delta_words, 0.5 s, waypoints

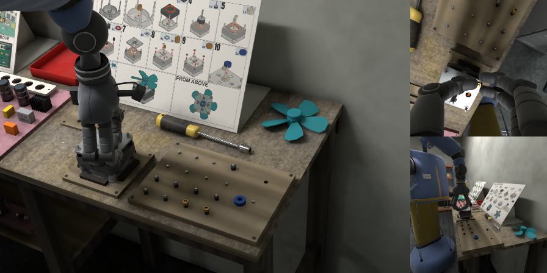R -232 703 857, 0 100 -1, -12 -1 -99, 1, tips 0 -13 159, 15 9 160, -15 13 161. Camera 766, -5 62 79, 100 7 0

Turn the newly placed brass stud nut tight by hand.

R left 3 near 6 cw 51 close 1t500507496i500496497m500492496
